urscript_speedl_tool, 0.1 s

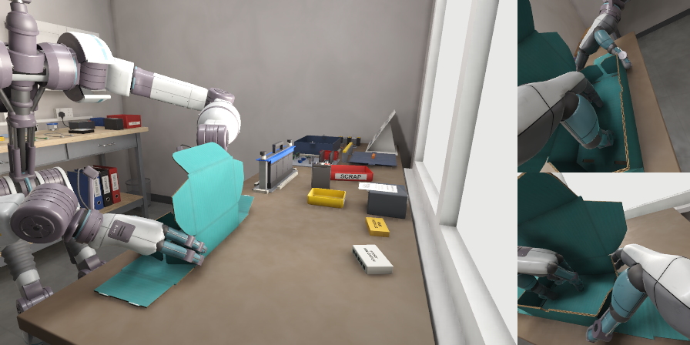R -201 331 606, 29 64 71, 92 4 -40, 119, tips 20 -21 146, 29 141 143, 5 141 144. L -157 341 724, 0 100 -1, 3 1 100, 39, tips 21 -19 152, 21 -101 154, 8 -54 91. Base. Camera 364, 0 26 97, 100 0 0

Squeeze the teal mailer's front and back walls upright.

speedl(in_tool([0.000, 0.000, 0.000, 0.00, 0.00, 0.00]), a=5) # right
rq_move(0) # right
set_thumb([-0.005, 0.014, -0.001]) # right
set_index([0.009, -0.016, 0.013]) # right
set_middle([0.010, -0.016, 0.004]) # right
speedl(in_tool([0.000, 0.000, 0.000, 0.00, 0.00, 0.00]), a=5) # left
rq_move(159) # left
set_thumb([0.000, 0.000, 0.000]) # left
set_index([0.000, 0.000, 0.000]) # left
set_middle([0.000, 0.000, 0.000]) # left
set_base([0.000, 0.000, 0.00])
